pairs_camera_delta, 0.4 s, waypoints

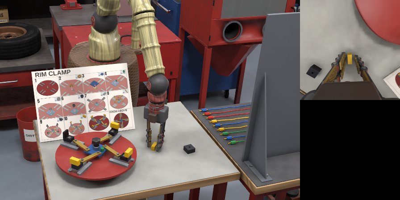R 18 183 1822, -5 88 46, -92 -21 32, 31. Base. Camera 1041, 4 -88 -47

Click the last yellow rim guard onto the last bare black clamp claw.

position x=+0 y=+0 z=+0 grip=-24 | base forward=+0 left=+0 turn_left=+0.0
